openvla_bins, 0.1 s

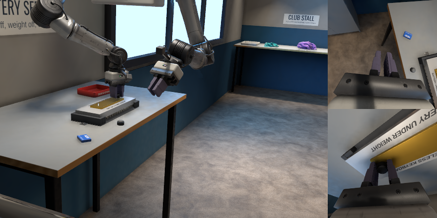R -208 -66 1559, -5 96 28, -69 17 -70, 25. L -29 -62 1175, -52 80 -32, -73 -22 64, 12. Base. Camera 442, 5 -96 -27

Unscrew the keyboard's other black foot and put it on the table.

128 128 128 128 128 128 98 128 128 128 128 128 128 33 128 128 128
